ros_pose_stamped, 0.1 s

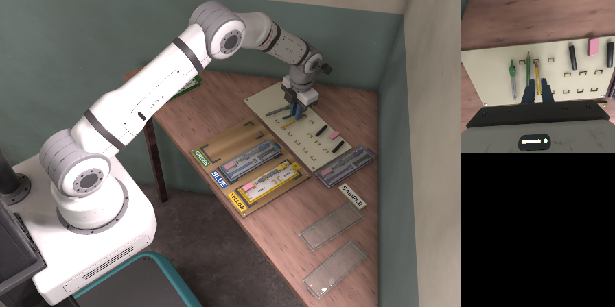R 718 10 44, -1 0 -100, -4 -100 0, 13. Base. Camera -39 -668 1151, 36 49 -80, 80 -60 0
pose: {position: {x: 0.7179, y: 0.0097, z: 0.0438}, orientation: {x: -1.000, y: 0.022, z: 0.004, w: 0.001}}
gripper: {position: 0.0126}
base: {forward: 0.0000, left: 0.0000, turn_left: 0.000}

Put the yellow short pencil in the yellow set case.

pose: {position: {x: 0.7176, y: 0.0090, z: 0.0304}, orientation: {x: -1.000, y: 0.021, z: 0.005, w: 0.001}}
base: {forward: 0.0001, left: 0.0000, turn_left: 0.000}
